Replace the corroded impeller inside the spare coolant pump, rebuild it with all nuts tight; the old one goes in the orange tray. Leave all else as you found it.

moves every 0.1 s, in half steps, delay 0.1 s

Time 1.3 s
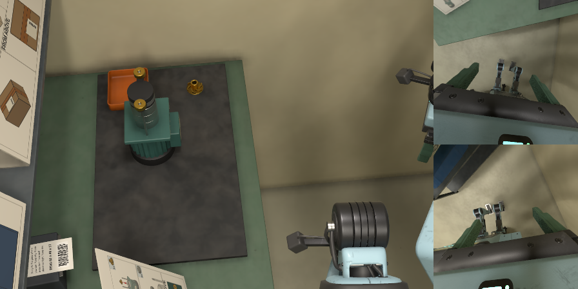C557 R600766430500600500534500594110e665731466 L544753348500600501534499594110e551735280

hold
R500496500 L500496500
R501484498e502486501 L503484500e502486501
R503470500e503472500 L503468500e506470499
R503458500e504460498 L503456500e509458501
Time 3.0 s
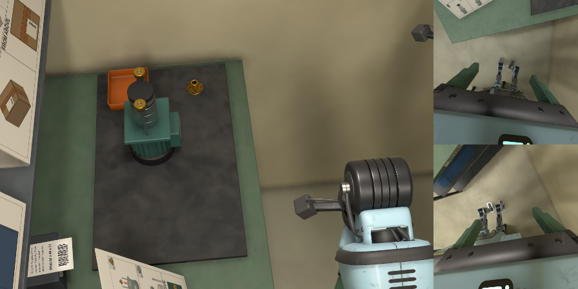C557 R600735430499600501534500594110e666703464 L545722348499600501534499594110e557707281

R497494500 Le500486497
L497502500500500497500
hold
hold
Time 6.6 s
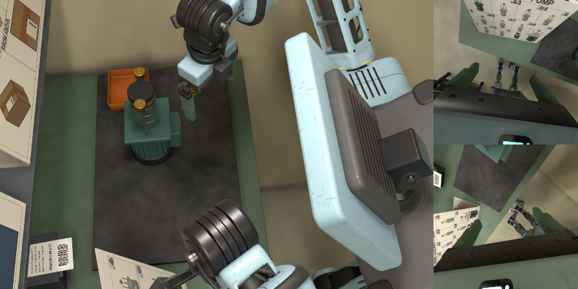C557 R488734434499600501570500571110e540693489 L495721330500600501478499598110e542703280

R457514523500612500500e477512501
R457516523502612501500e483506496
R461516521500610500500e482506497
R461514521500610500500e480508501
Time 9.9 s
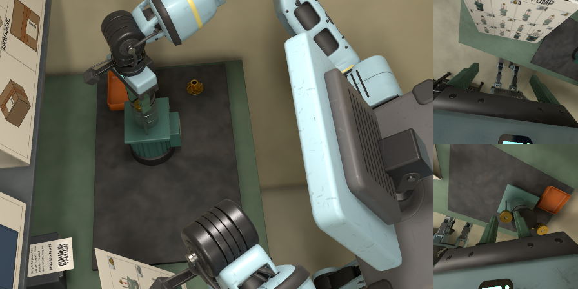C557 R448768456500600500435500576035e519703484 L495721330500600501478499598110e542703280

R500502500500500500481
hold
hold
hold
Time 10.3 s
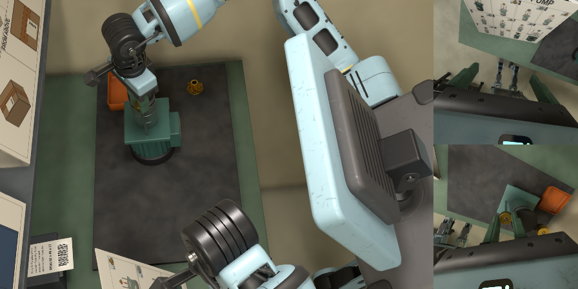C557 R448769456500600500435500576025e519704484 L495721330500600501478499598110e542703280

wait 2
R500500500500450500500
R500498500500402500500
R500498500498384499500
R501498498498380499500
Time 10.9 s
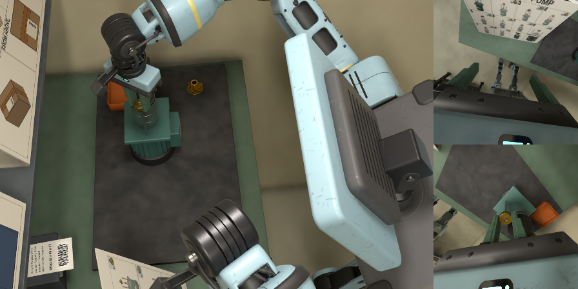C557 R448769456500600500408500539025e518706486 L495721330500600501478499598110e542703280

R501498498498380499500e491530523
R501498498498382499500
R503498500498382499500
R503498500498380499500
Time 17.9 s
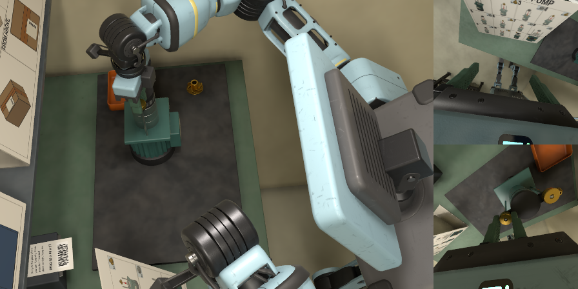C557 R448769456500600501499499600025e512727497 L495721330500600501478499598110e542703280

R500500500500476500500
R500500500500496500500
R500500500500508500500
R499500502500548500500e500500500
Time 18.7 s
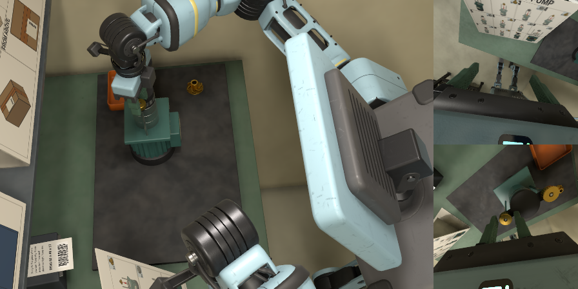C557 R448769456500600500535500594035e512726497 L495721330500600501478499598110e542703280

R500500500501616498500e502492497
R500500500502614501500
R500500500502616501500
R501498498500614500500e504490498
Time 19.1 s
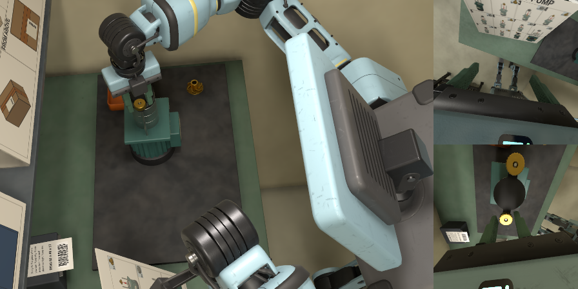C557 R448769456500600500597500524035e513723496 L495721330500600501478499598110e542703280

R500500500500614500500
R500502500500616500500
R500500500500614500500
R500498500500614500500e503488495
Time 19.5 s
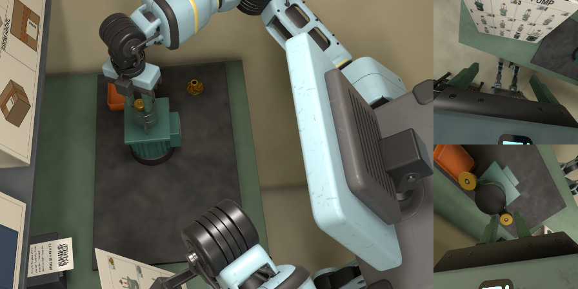C557 R448769456500600500587500451035e513721495 L495721330500600501478499598110e542703280

R500498500501616498500
R500500500501616498500e503488495
R500500500502614501500
R501500498502614501500
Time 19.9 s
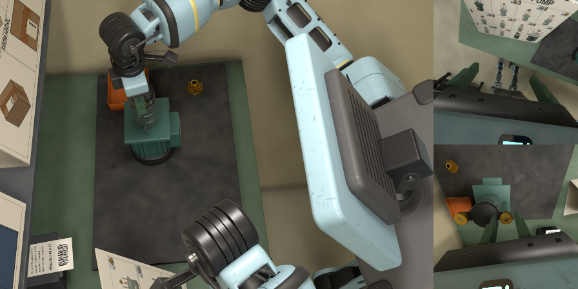C557 R448769456501600500519500402035e514718494 L495721330500600501478499598110e542703280

R501500498501614498500e504484491
R500500500500614500500
R499502502500616500500
R500500500501614498500e505482489
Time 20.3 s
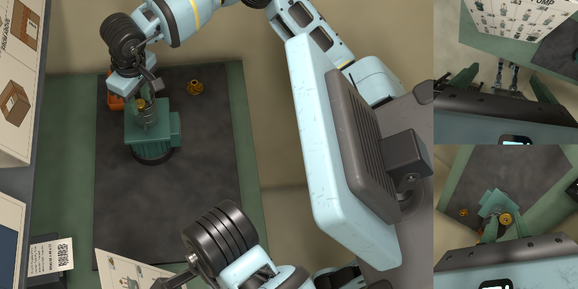C557 R448769456500600500438500422035e516714492 L495721330500600501478499598110e542703280

R500500500501616498500
R500500500502614501500
R500500500502614501500
R500498500500616500500e506476482
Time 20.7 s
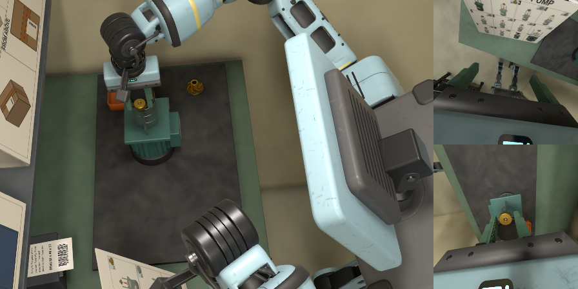C557 R448769456499600500400499507035e517708488 L495721330500600501478499598110e542703280

R500500500501606498481
R500500500501564498500
R498500499500524500500
hold
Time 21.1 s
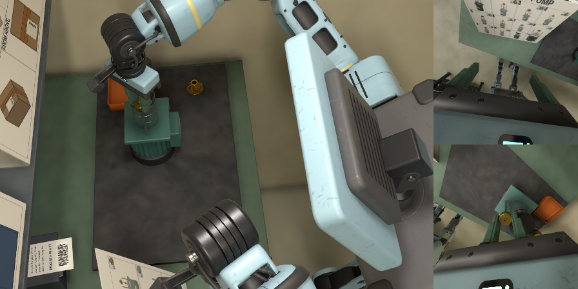C557 R448769456500600500422500562025e518705485 L495721330500600501478499598110e542703280

R500500500500492500500
R500500500499450502500
R500498500497408500500e494526523
R498498499498390499500
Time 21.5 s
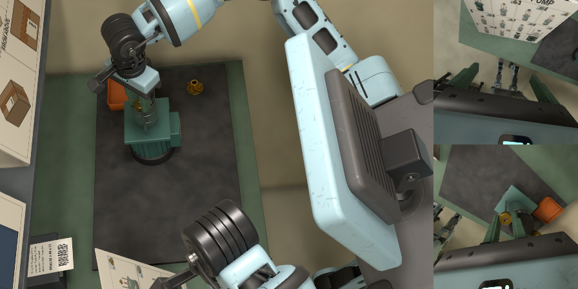C557 R448769456500600500414500552025e518706486 L495721330500600501478499598110e542703280

R500498500498386499500
R500498500497384500500
R500498500498384499500e493526517
R500498500500386500500
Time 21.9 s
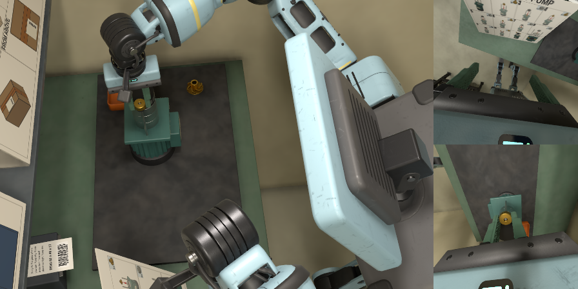C557 R448769456500600500405500470025e517711490 L495721330500600501478499598110e542703280

R500498500499386502500
R500498500497384500500
R500498500498384499500e493522510
R500498500499386502500
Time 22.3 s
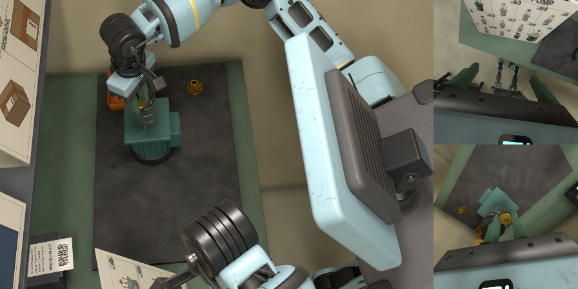C557 R448769456501600500471500404025e515717493 L495721330500600501478499598110e542703280

R500498500499384502500
R502498501498386499500
R502498501498386499500
R502498501498386499500e494520508
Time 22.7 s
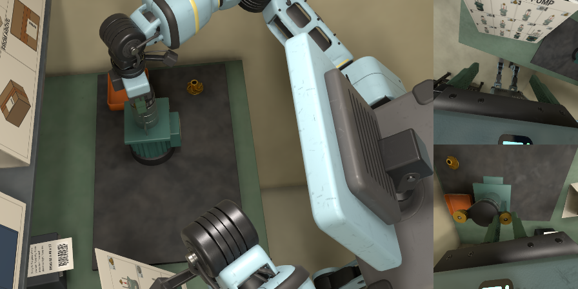C557 R448769456500600500544500410025e514719494 L495721330500600501478499598110e542703280

R502498501498386499500
R500498503498384499500
R500498503498386499500
R500498503498384499500
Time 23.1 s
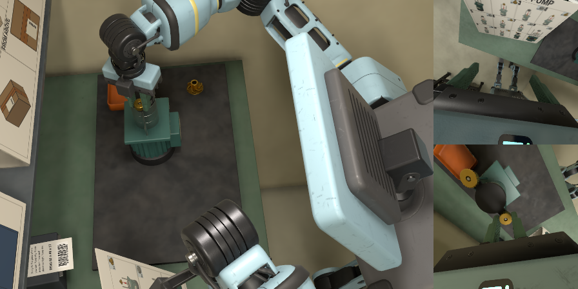C557 R448769456500600501599500486025e513723496 L495721330500600501478499598110e542703280

R499498502498384499500e495516504
R499498502498384499500
R499498502500386500500
R499498502500386500500
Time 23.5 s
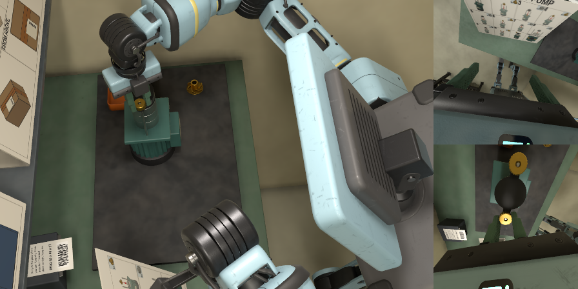C557 R448769456500600500575500567025e512725496 L495721330500600501478499598110e542703280

R499498502500386500500e498512503
R499498502499386502500
R499498502499394502514
R499498502500432500511
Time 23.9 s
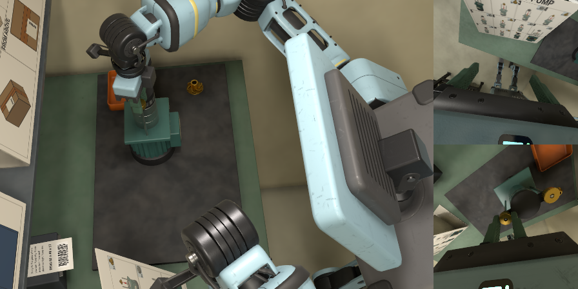C557 R448769456500600500510500600025e512727497 L495721330500600501478499598110e542703280

R500500500500474500500
hold
hold
hold
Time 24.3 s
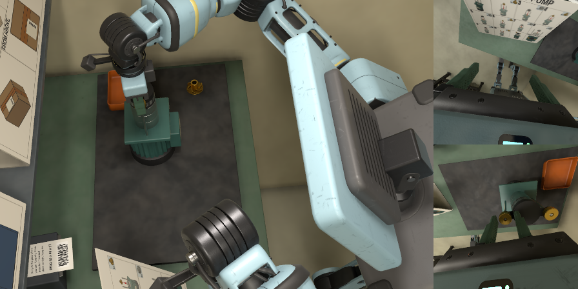C557 R448769456500600500479499598036e512727497 L495721330500600501478499598110e542703280

R500500500500550500500
R500500500500596500500e501494498
R500500500500614500500
R500500500500616500500
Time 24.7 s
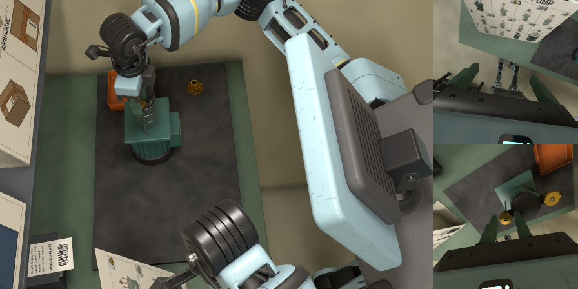C557 R448769456500600500535500594036e512726497 L495721330500600501478499598110e542703280

R500500500500614500500e501494498
R500500500500616500500
R500500500500614500500
R500500500500616500500
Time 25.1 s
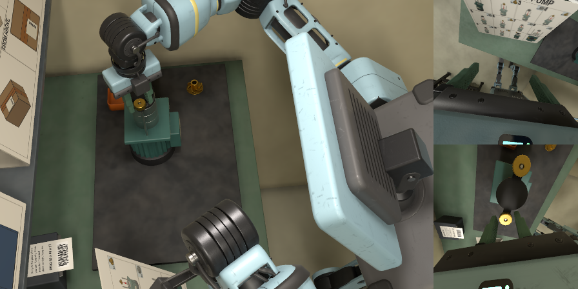C557 R448769456500600500590500544036e512725496 L495721330500600501478499598110e542703280

R500500500501616498500e502492497
R500500500500614500500
R500500500500616500500
R500500500500616500500
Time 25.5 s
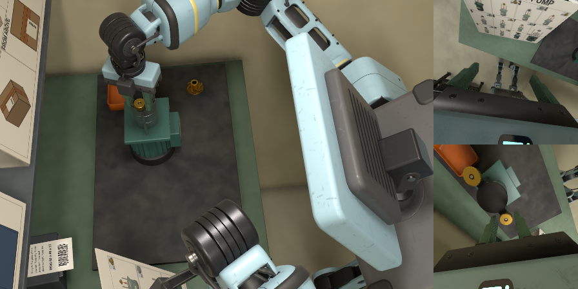C557 R448769456500600500587500451036e513721495 L495721330500600501478499598110e542703280

R501500498501616498500e503490495
R500500500503614500500
R500500500502614501500
R500498500500614500500
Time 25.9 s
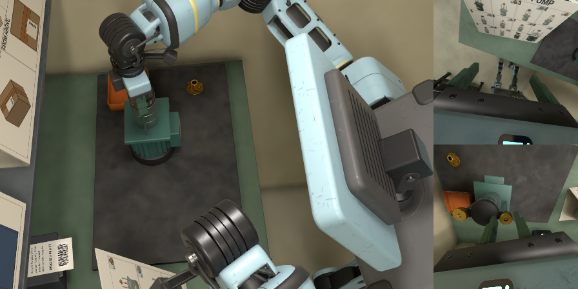C557 R448769456500600500530500405036e514719494 L495721330500600501478499598110e542703280

R500500500500616500500e503488495
R500500500500614500500
R500500500501614498500
R500500500501614498500
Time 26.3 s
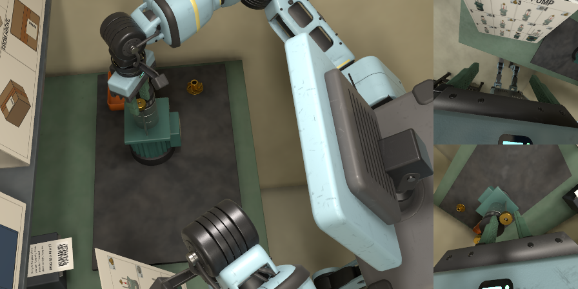C557 R448769456500600499447499415036e515716493 L495721330500600501478499598110e542703280

R500500500502614501500e505480489
R500500500502616501500
R500500500500614500500
R500500500501606498480e505482486
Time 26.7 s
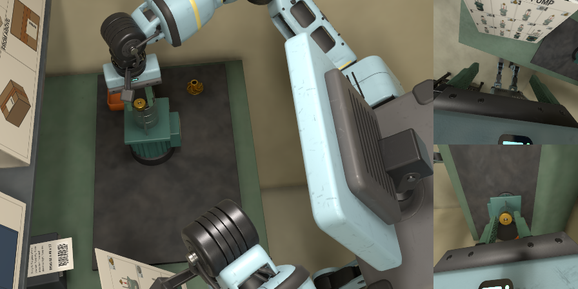C557 R448769456500600500400500496036e517710489 L495721330500600501478499598110e542703280

R500498500500566500500
R500500500500524500500
hold
R500500500500492500500
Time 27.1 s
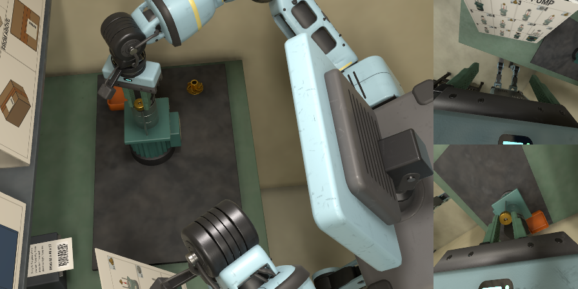C557 R448769456500600500403500526025e517708488 L495721330500600501478499598110e542703280

R500500500500452500500
R500500500500408500500
R500500500500388500500
R500500500498386499500e491526516
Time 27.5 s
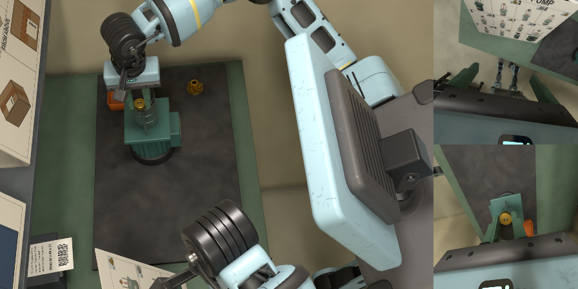C557 R448769456500600500404500471025e517711490 L495721330500600501478499598110e542703280

R500500500498384499500
R500500500498384499500
R500500500499386502500
R500500500499386502500e495522511
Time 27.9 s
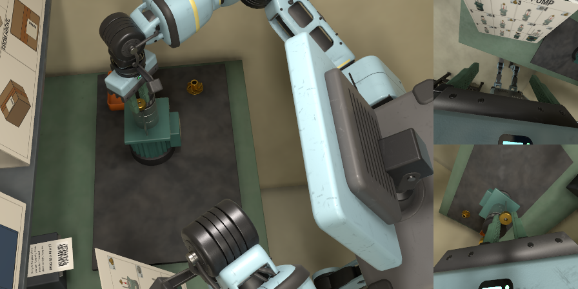C557 R448769456500600500461500408025e515715493 L495721330500600501478499598110e542703280

R500500500498384499500
R500500500498384499500
R500500500497384500500
R500500500497386500500
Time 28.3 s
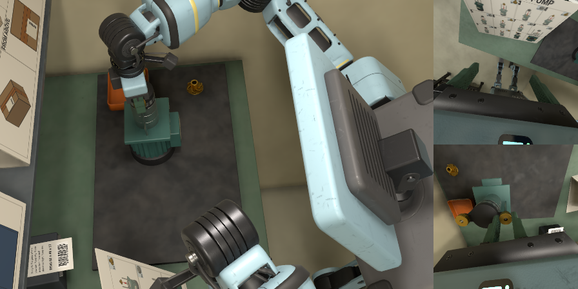C557 R448769456500600501535500406025e514718494 L495721330500600501478499598110e542703280

R500500500498386499500e494520508
R500500500498386499500
R500500500498384499500
R499500502498386499500
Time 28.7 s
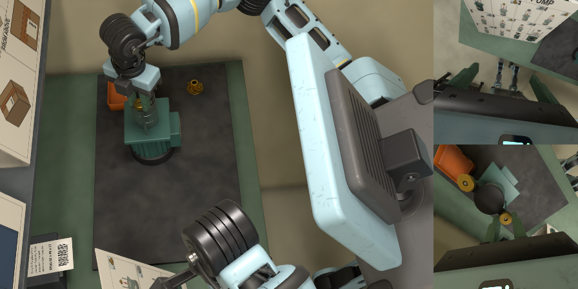C557 R448769456500600501597500476025e513722495 L495721330500600501478499598110e542703280

R499500502498386499500
R499500502498386499500e495516504
R499500502498384499500
R499500502498386499500
